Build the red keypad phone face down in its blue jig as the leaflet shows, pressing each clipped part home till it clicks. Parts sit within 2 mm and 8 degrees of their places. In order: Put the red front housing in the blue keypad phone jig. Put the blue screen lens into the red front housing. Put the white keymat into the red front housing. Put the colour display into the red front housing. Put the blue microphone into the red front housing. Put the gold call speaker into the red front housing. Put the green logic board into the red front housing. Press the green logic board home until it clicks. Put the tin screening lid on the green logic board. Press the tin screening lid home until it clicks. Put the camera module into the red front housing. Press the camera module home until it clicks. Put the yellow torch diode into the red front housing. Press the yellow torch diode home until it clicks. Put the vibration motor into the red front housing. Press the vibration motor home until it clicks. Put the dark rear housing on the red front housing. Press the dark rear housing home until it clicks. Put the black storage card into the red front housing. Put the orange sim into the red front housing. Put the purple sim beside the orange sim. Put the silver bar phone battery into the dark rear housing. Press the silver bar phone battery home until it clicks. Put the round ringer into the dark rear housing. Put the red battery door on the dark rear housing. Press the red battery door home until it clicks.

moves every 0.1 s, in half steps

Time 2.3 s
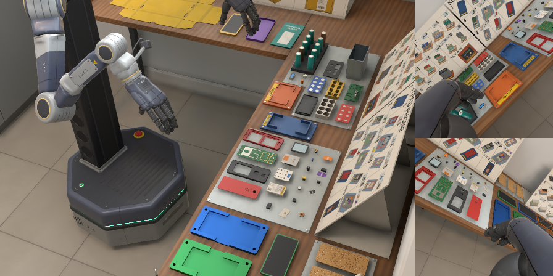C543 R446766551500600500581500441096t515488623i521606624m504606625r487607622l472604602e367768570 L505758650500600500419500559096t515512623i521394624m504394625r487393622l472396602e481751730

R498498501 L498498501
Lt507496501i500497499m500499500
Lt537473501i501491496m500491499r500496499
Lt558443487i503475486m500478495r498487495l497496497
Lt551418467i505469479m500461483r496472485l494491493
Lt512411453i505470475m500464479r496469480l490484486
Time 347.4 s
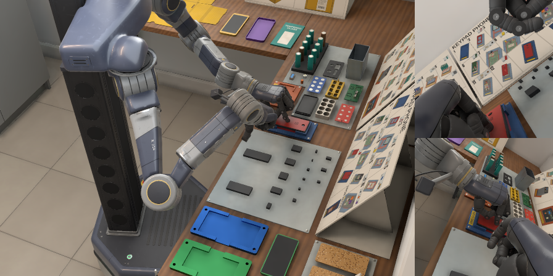C543 R514786553489599509557499582030t516515607i516578608m507543575r490540566l478540559e452771485 L541801583555577468434564539000t521456580i518453624m506456574r490460566l478462559e468787683

L503522501i500499501
L503524501i499497501
L504526501i499500500
R500500500 Li500501500
L506526500i500503499
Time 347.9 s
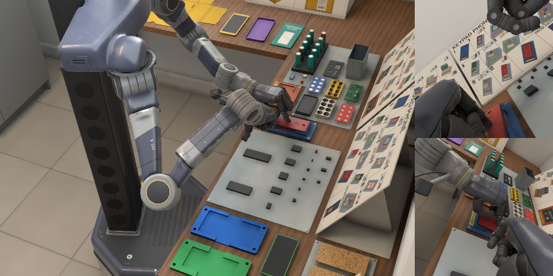C543 R513786553489599509557499582030t516515607i516578608m507543575r490540566l478540559e452771485 L541802583555577467434564539000t521456581i516448626m506456574r490460566l478462559e467787683

hold
Li500503499
hold
hold
Li501504499
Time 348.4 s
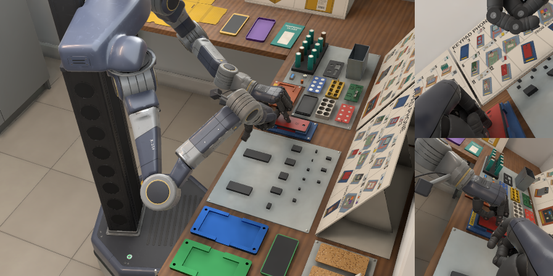C543 R513786553489599509557499582030t516515607i516578608m507543575r490540566l478540559e452771485 L540802583556576467434564539000t521456581i516448626m506456574r490460566l478462559e466787683

L508526499i501505498
L508530499i501505498
L508532499i501506498
L508534499i501508498
L510536499i501509497
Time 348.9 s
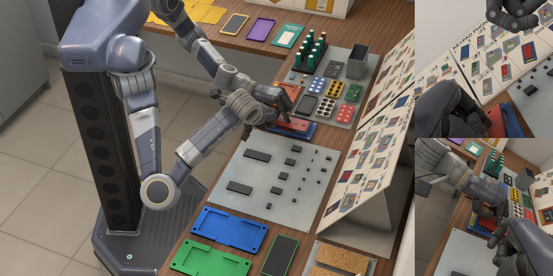C543 R513786554489599509557499582030t516515607i516578608m507543575r490540566l478540559e452771485 L540802583556576467435565538000t521456581i516447626m506456574r490460566l478462559e466787683

L510536499
Li502511496
L510538499i502512496
L508538499
Li502512496
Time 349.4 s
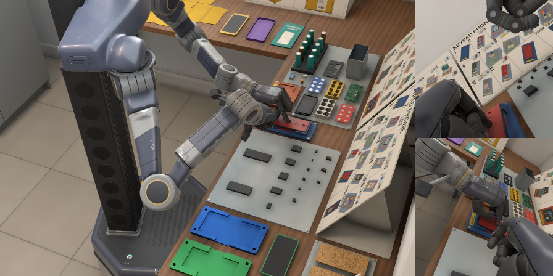C543 R513786553489599509557499582030t516515607i516578608m507543575r490540566l478540559e452771485 L540802583556576467435565538000t521456581i516448626m506456574r490460566l478462559e465787683

hold
Li502513495
Li502514495
Li503515494
L510536499
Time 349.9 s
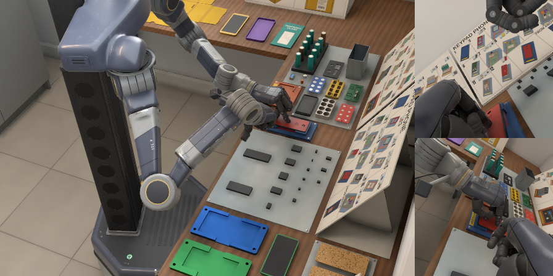C543 R513786553489599509557499582030t516515607i516578608m507543575r490540566l478540559e452771485 L540802583556576467435565538000t521456581i517448626m506456574r490460566l478462559e465788683

Li503516494
Li501515494
hold
Li502517493
Li503517493
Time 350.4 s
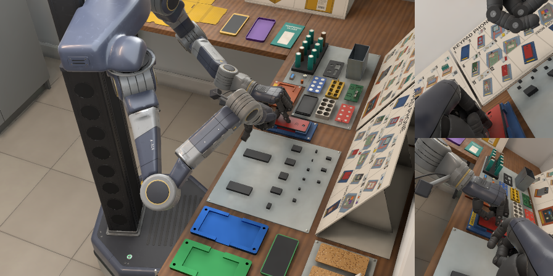C543 R513786553489599509557499582030t516515607i516578608m507543575r490540566l478540559e452771485 L541802583556576467435565538000t521456581i517449626m506456574r490460566l478462559e465788683

Rt499497503i499503504 L508536499i503518493
Rt499493511i499511516 L505522503
Rt500485516i500518517 L502504506i502519492
Rt498478513i501520511 L497484522508500510500i502519492
Rt500480505i501513502 L485466543510500516500i502517492
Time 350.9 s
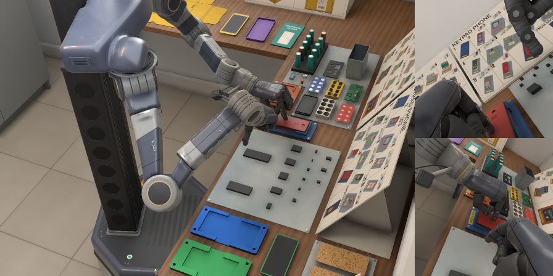C543 R514786553489599509557499582061t514496624i515600625m507543575r490540566l478540559e452771485 L540800586552580470431560540000t521457580i518459622m506456574r490460566l478462559e469785685

Rt501489500i500508498 L474450560510500518500i502511495
Rt501495499i500504499 L468444568513502521500t500499500i499496501
L467444570514502523500i499493503e536404570
L469444570514502523500i499492503
L472448567513502521500i499495502
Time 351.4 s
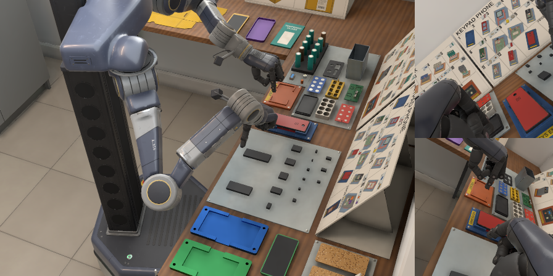C543 R514786553489599509557499582072t515488623i515606624m507543575r490540566l478540559e452771485 L532785605535591479422541547000t521456580i518454624m506456574r490460566l478462559e477763703

L472452560513502519500i499497501
L476462548510500516500
R498500501 L482472534506500513500
L489484518
hold
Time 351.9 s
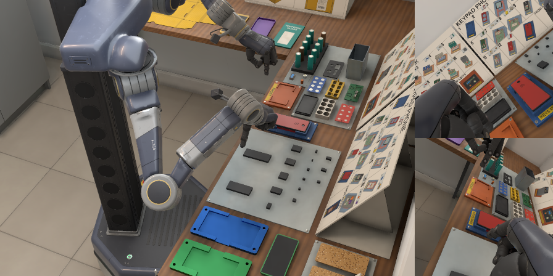C543 R514786553489599509557499582072t515488623i515606624m507543575r490540566l478540559e452771485 L527778615525596485418529550000t521456580i517453624m506456574r490460566l478462559e476745712

hold
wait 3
L500502500
hold
hold
hold
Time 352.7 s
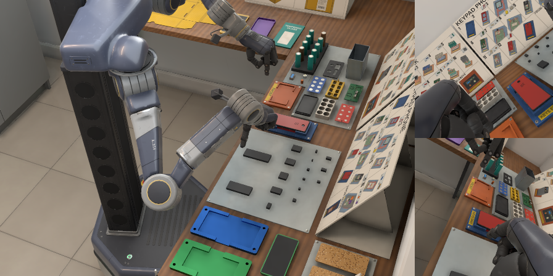C543 R514786553489599509557499582072t515488623i515606624m507543575r490540566l478540559e452771485 L527778614525596485418529550000t521456580i517453624m506456574r490460566l478462559e476745712

hold
hold
hold
hold
hold
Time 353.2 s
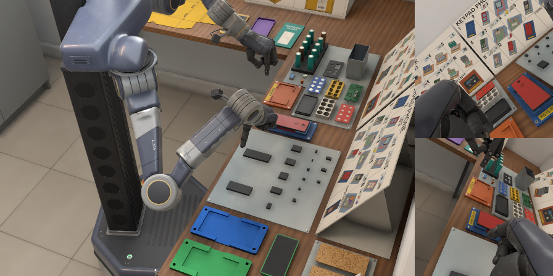C543 R514786553489599509557499582072t515488623i515606624m507543575r490540566l478540559e452771485 L527778614525596485418529550000t521456580i517453624m506456574r490460566l478462559e476745712

done
